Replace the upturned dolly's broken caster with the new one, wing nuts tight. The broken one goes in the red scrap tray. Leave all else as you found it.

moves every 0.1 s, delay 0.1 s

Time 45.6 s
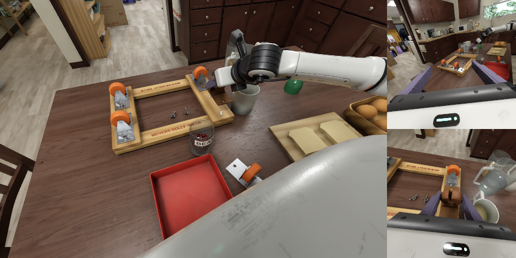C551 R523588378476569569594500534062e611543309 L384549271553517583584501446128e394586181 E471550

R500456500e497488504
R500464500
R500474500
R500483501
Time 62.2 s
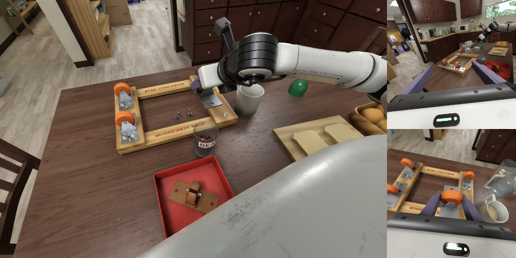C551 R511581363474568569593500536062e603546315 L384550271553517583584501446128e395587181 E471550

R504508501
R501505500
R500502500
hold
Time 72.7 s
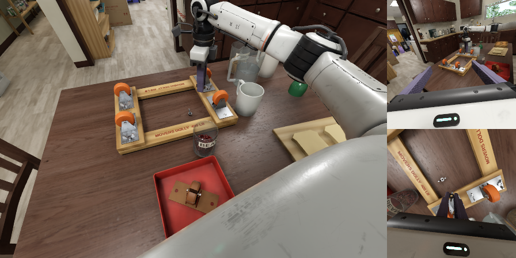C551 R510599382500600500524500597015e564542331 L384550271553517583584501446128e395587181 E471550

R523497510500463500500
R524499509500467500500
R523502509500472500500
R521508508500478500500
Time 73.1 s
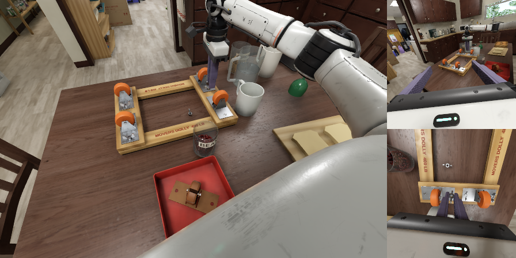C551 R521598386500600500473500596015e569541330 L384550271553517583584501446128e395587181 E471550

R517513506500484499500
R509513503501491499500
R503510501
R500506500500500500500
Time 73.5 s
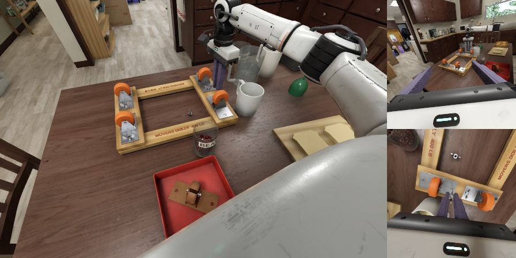C551 R526603388501600500454500589015e573542330 L384550271553517583584501446128e395587181 E471550

R500504500
hold
hold
hold
R495507498
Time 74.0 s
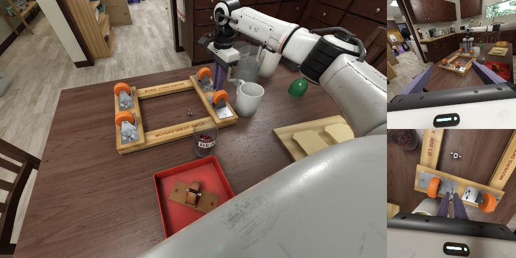C551 R526604388501600500454500589015e573543330 L384550271553517583584501446128e395587181 E471550

R491513496500500501500
R493515496
R498513499
R500511500
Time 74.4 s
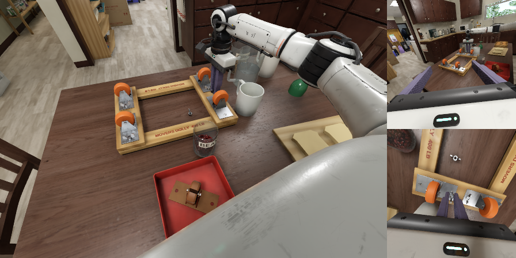C551 R524608387500600500454500589015e573545329 L384550271553517583584501446128e395587181 E471550

R500509500
R500506500
R500503500500503500500
R499503500500519500500
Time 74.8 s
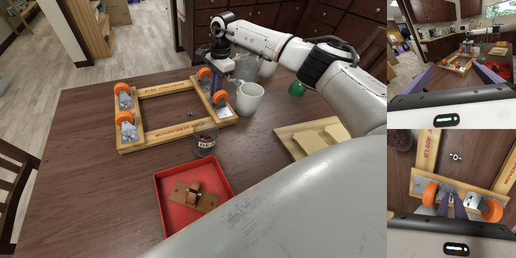C551 R524612387500600500454500589015e573546329 L384550271553517583584501446128e395587181 E471550

R499501499500536500500
R499501500500544500500
R499501500499546500500
R499501500500546500500
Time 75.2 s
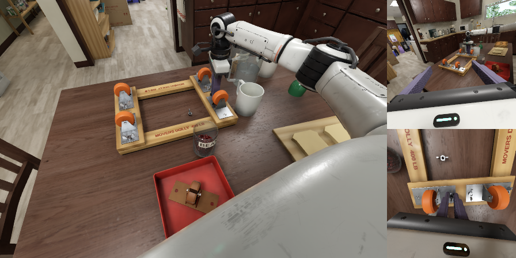C551 R524613387500600500497500600015e572547329 L384550271553517583584501446128e395587181 E471550

R499501500500546500500
R499501501500546500500
R499501501500546500500
R499501501500546500500
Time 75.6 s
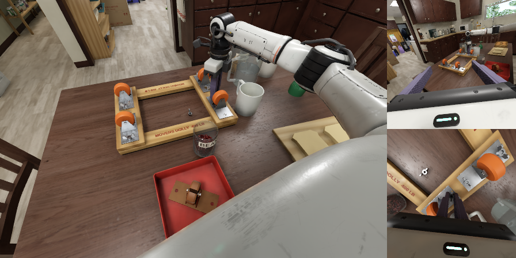C551 R524613387500600499568500574015e572548329 L384550271553517583584501446128e395587181 E471550

R499501501501543500500
R499499501501527500500
R500497501
R500496501
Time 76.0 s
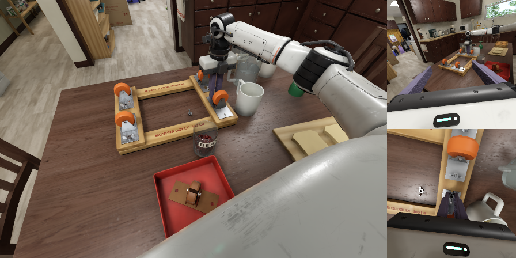C551 R524613387500600500594500534015e572548329 L384550271553517583584501446128e395587181 E471550

hold
hold
R500500500500500500500
hold
hold
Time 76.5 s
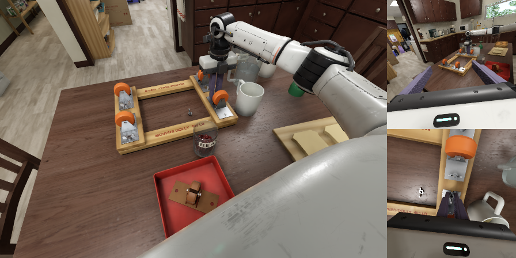C551 R524613386500600500594500533015e572549329 L384550271553517583584501446128e395587181 E471550

hold
R500500500500500500531
hold
hold
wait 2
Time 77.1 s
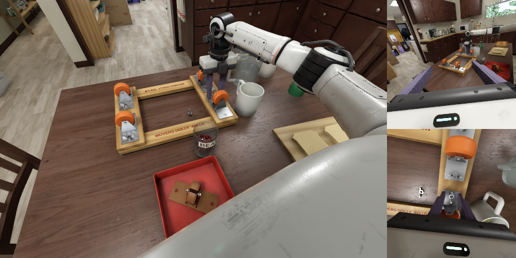C551 R524613387500600500594500533046e572548329 L384550271553517583584501446128e395587181 E471550

hold
R499498500
R496495500
R494493496
R495495483
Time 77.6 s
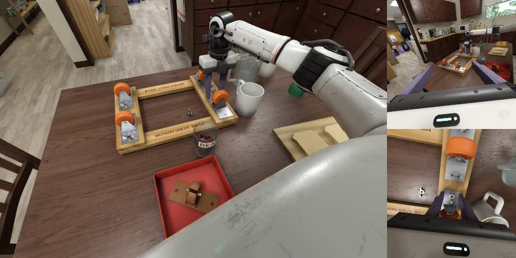C551 R523611386500600500594500533046e571548329 L384550271553517583584501446128e395587181 E471550

R496497476
R493499482
R489500492
R485501497
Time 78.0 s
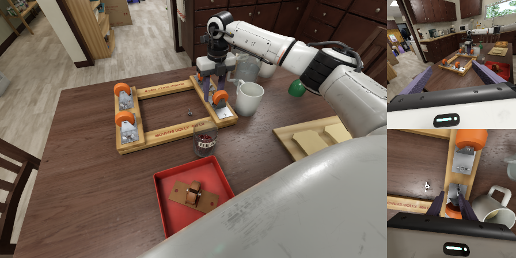C551 R521610379501600500594499533046e575549328 L384550271553517583584501446128e395587181 E471550

R483500501500500501500
R483500507
R486500515
R494500525
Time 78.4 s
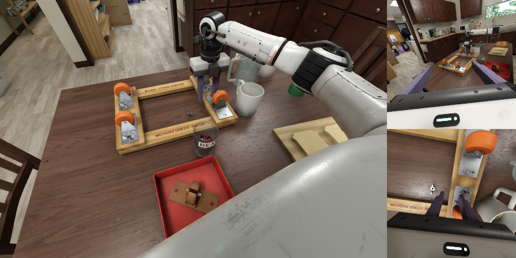C551 R515610380500600500595500532046e570549329 L384550271553517583584501446128e395587181 E471550

R500500528
R507500519
R512500509
R516500504
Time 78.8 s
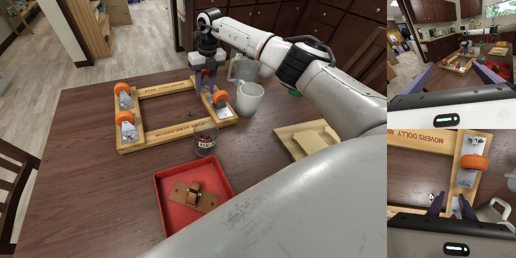C551 R514610389500600499594501533045e562547331 L384550271553517583584501446128e395587181 E471550

R519500501
R518501493
R514501485
R508501475
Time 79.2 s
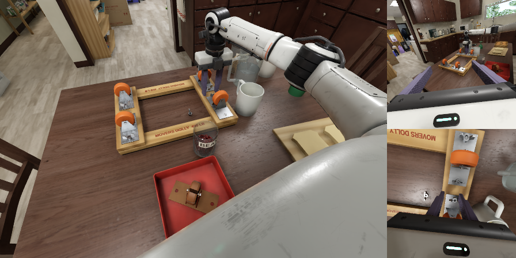C551 R520610389499600500594501533045e568547330 L384550271553517583584501446128e395587181 E471550

R499500472
R492500481
R488500491
R485500497
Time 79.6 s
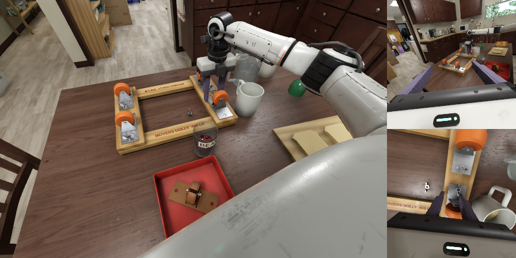C551 R520610379500600501595500532046e575549328 L384550271553517583584501446128e395587181 E471550

R483500500
R483500507
R487500515
R494500525
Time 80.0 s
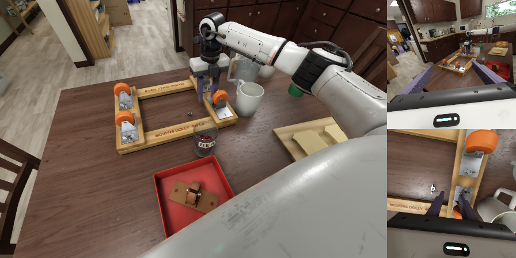C551 R515610380500600500595500532046e570549329 L384550271553517583584501446128e395587181 E471550

R500500528
R507500519
R512501509
R516500505
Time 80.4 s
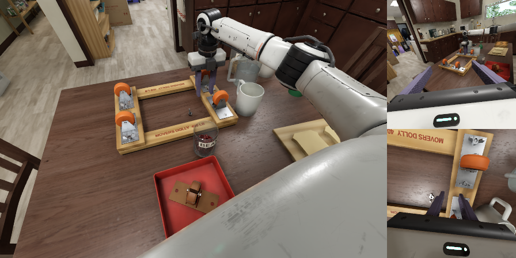C551 R514611389500600499594501533045e562547331 L384550271553517583584501446128e395587181 E471550

R519500501
R518501493
R514501485
R507501475
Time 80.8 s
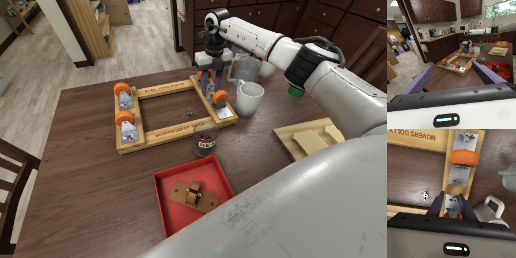C551 R521611388500600500595500533046e571548329 L384550271553517583584501446128e395587181 E471550

R499500472
R492500481
R488500492
R485500497
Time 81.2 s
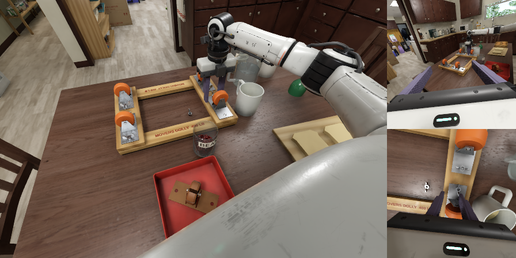C551 R521611379500600501595500533046e576549328 L384550271553517583584501446128e395587181 E471550

R483500500
R483500507
R486500515
R494500525
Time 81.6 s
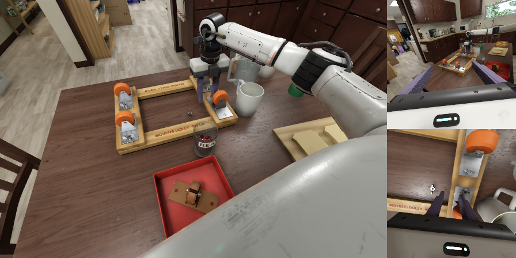C551 R514611381500600500595500532046e567549330 L384550271553517583584501446128e395587181 E471550

R501500527
R508500519
R512500509
R516500505
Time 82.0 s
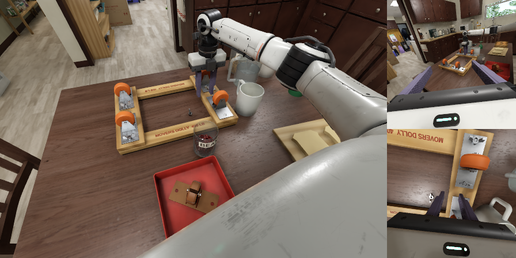C551 R514611388500600499595501533045e561547331 L384550271553517583584501446128e395587181 E471550

R519500501
R518501493
R514501485
R507501475
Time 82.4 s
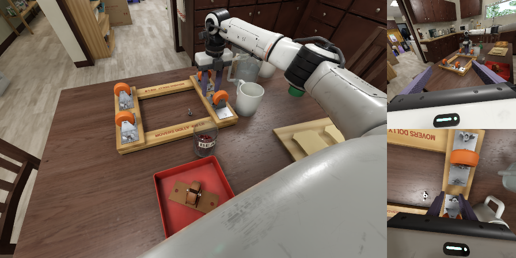C551 R520611389499600500594500533045e568547330 L384550271553517583584501446128e395587181 E471550

R499500472
R492500481
R488500491
R485500497
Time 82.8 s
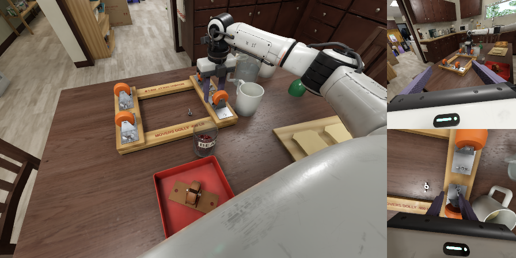C551 R521611379500600501595500533046e576549328 L384550271553517583584501446128e395587181 E471550

R483500501
R482500507
R485497510
R490489509
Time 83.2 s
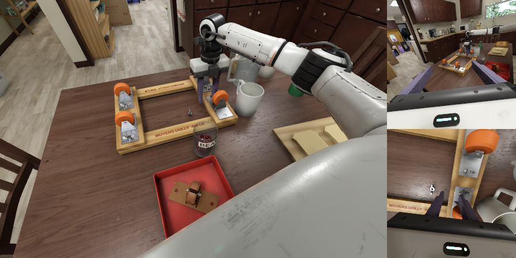C551 R515611380500600500595500532046e570549329 L384550271553517583584501446128e395587181 E471550

R499485508500497500500
R516491508500490500500
R528499508500484500484
R530501509501482500500
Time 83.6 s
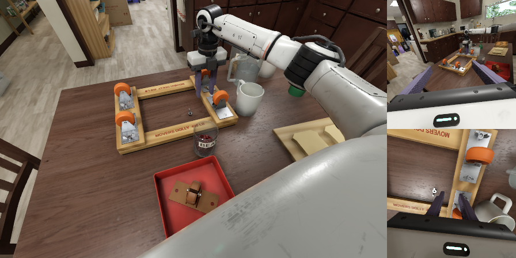C551 R515607383500600499592500539046e567547330 L384550271553517583584501446128e395587181 E471550

R522501508501481500500
R511502504500481500500
R503503501500484500500
R500502500500491500500
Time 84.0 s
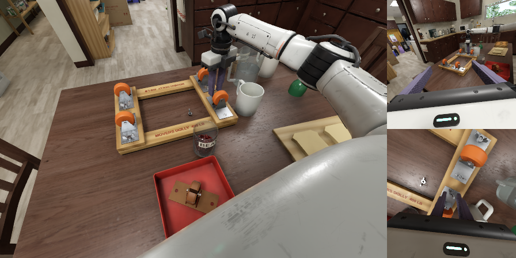C551 R524607386500600500578500563030e573546329 L384550271553517583584501446128e395587181 E471550

R500501500500496500500
hold
hold
hold
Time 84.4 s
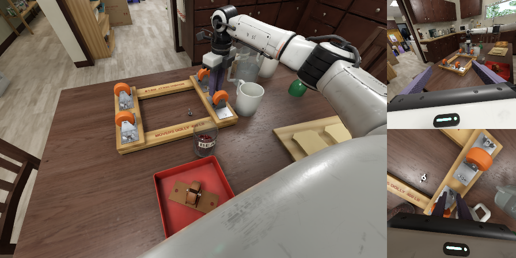C551 R524608386500600500572500570030e573546329 L384550271553517583584501446128e395587181 E471550

hold
hold
R499501500
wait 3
R500503501500494500500
